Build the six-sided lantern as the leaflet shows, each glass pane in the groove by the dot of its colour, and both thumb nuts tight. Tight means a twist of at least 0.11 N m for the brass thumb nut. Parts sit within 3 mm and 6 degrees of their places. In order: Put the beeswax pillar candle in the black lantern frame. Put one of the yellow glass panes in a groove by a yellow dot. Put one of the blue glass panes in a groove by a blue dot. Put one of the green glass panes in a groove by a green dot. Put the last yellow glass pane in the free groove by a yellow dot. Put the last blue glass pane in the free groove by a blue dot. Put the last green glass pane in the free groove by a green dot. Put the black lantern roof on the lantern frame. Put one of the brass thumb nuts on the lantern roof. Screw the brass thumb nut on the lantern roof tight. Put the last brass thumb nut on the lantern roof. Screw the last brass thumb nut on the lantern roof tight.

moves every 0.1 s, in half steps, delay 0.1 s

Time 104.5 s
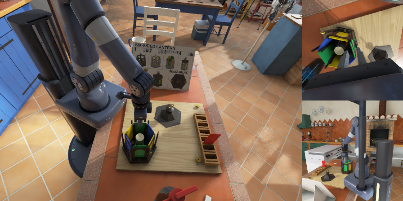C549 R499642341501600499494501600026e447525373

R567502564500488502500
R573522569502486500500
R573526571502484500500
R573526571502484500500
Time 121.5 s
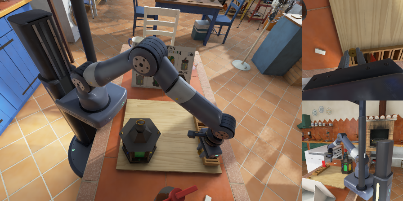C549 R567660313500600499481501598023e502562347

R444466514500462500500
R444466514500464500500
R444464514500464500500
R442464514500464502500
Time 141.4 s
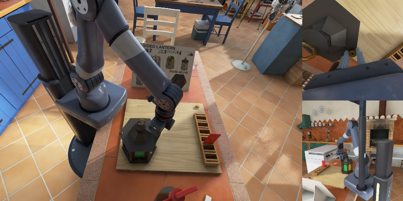C549 R518642326497600501565502576023e465531361

R500498498494610501500
R500498498494608501500
R500498498494610501500
R500498498496610501500
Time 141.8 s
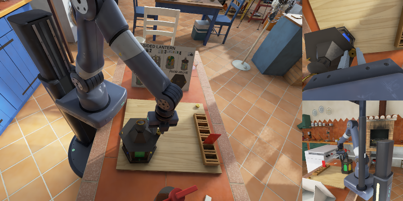C549 R518642327497600500600503504023e465531362

R500498498497610503500
R500498498497610503500
R498498499496610501500
R498498499496608501500
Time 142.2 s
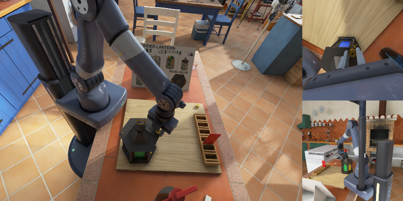C549 R518642326497600500571502430023e465531361

R498498499496610501500
R498498499496610501500
R498498500496610501500
R498498500496586501500
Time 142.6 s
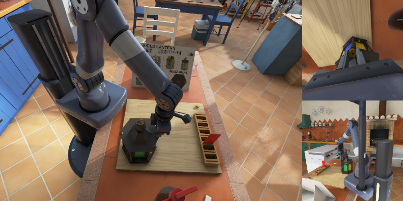C549 R518642326498600500497500400023e464531361

R498498500498542500500
hold
hold
R498498500500500500514
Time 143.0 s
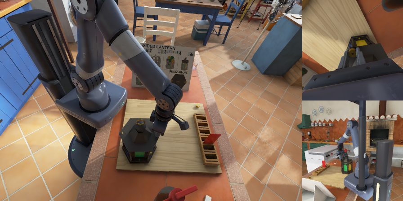C549 R518642326498600500468500405023e464531362

R498500500500500500508
hold
hold
R500500498500492500500
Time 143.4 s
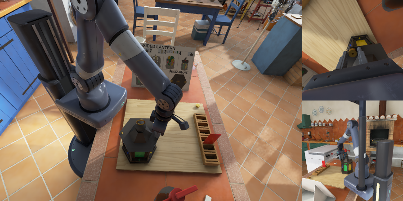C549 R518642326498600500468500405031e464531362

R500500498500454500500
R498498500502414500500
R498498500502394500500
R498500500504390499500
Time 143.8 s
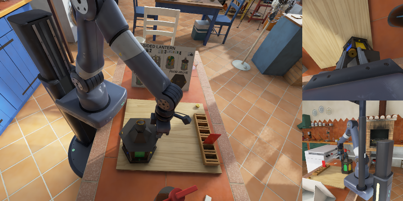C549 R518642326497600500511500401031e465531362

R498500500504390499500
R500498498502390500500
R500498500502392500500
R498500500504390499500
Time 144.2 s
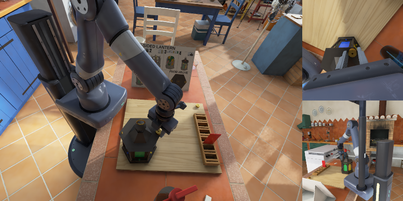C549 R518642326497600500581502441031e465531362

R498500500504392499500
R498500499502392500500
R500498500502392500500
R498498500504390499500
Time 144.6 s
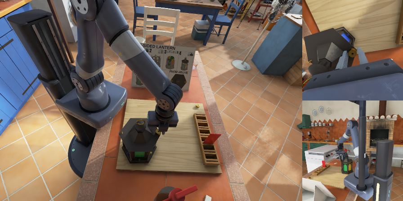C549 R518643326497600500598503519031e465531362

R498500500504390499500
R498500499502390500500
R500500500502392500500
R500498500502390501500
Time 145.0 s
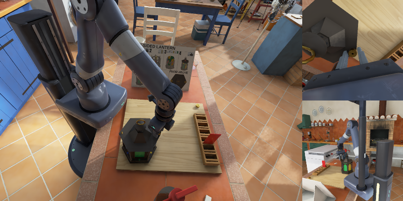C549 R518642326497600499554502584031e465531362

R498498500504390501500
R498500499504390499500
R500500498503390497500
R500498500502392500500
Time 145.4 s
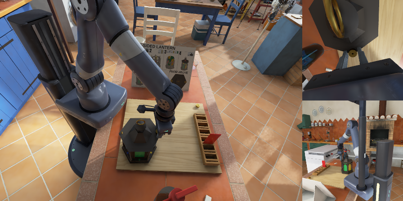C549 R518643326497600500473499596031e465531361

R498498500502392500500
R498500500504390499500
R498500500504390499500
R500498500502392500500
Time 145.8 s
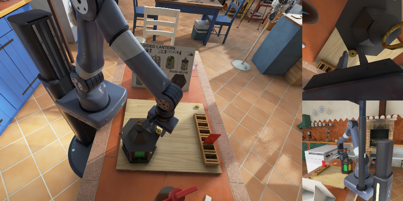C549 R518643326497600500411498546031e465531362

R498498500502390500500
R498500500504388499500
R498500499504392499500
R500500498504398499500
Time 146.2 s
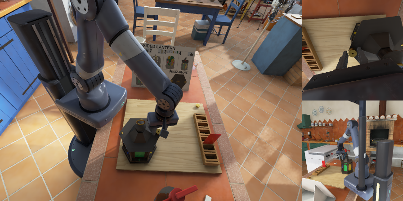C549 R518642326497600500406497467031e465531362

R500498500502436500500
R498498500500478500500
hold
hold
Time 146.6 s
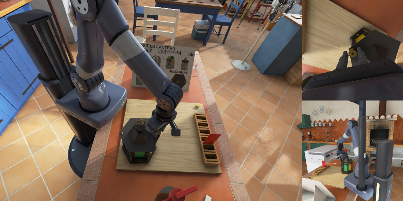C549 R518642326497600500425498433031e465531361

R500500500500500498469
hold
hold
hold
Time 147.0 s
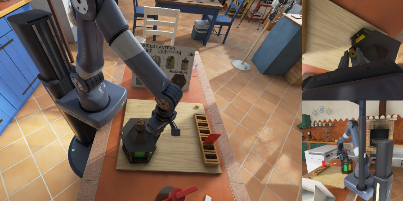C549 R518642326498600500425498433023e464531362

R498500500500508500500
R498500500500546500500
R498500500498588500500
R498500500496606501500
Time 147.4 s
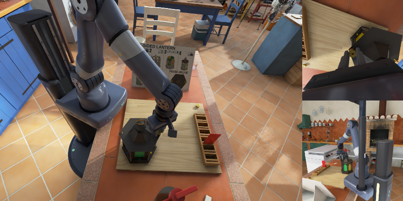C549 R518642326498600500412498452023e464531362

R498500500497610503500
R498500500497608503500
R498498500497608503500
R500498500497608503500
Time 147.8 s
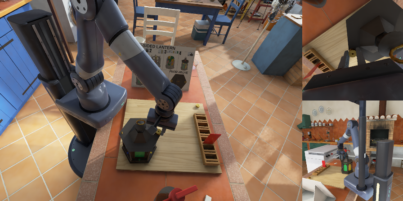C549 R518642326498600500405498532023e464531362

R500498500498608500500
R500498500498608500500
R500498500496610501500
R500498500496610501500
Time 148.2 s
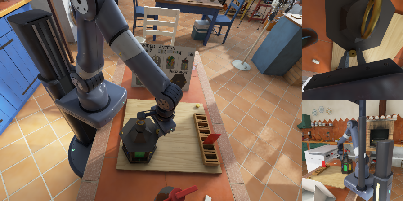C549 R518642326497600500459499591023e465531362

R500498500496608501500
R500498500496610501500
R500498500496610499500
R500498498496610499500
